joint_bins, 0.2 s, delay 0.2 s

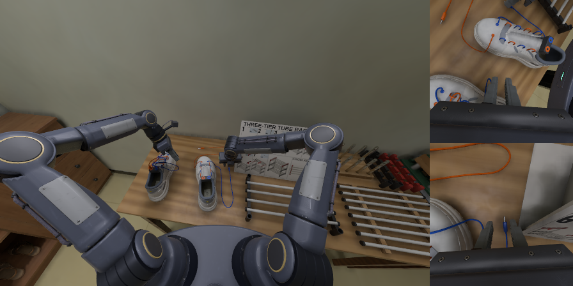R joints 15 60 43 102 -83 57 69, 500 -76 843, 20 1 -98, 7 -100 0, 31. L joints 36 37 46 94 -24 69 -47, 454 186 976, -15 -39 -91, -88 -36 30, 13. Torso joints 527. Base. Head 0 49. Camera 52 1 1538, 66 0 -75, 0 -100 0

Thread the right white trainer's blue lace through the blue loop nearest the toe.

128 128 128 128 128 128 128 72 128 128 128 128 128 128 128 30 128 128 128 128 128 128
